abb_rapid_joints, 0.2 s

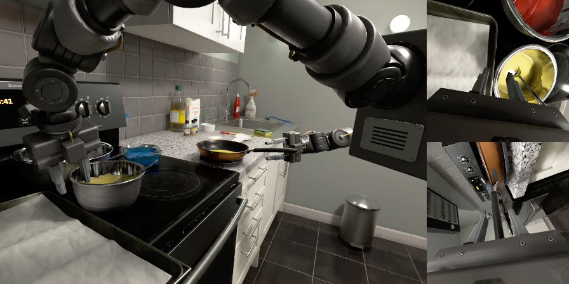R joints 63 16 -97 99 2 1 -23, 454 176 66, 5 99 -13, -10 -12 -99, 46. L joints 37 114 -70 85 -41 30 -70, 251 777 79, 33 -5 -94, 49 -84 22, 38. Torso joints 764. Camera -287 688 291, 91 -36 -23, -35 -93 6
T_ROB_R: MoveAbsJ [63.2,15.5,-97.3,98.9,1.9,0.7,-22.7], vmax, fine, tool0;
T_ROB_R: g_MoveTo 46.4;
T_ROB_L: MoveAbsJ [36.7,114.1,-70.0,84.5,-41.4,30.0,-69.6], vmax, fine, tool0;
T_ROB_L: g_MoveTo 38.2;
Set_torso [764.2];

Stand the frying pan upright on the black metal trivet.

T_ROB_R: MoveAbsJ [63.1,15.6,-97.3,98.9,2.0,0.7,-22.9], vmax, fine, tool0;
T_ROB_L: MoveAbsJ [36.7,114.2,-70.0,84.6,-41.4,30.0,-69.6], vmax, fine, tool0;
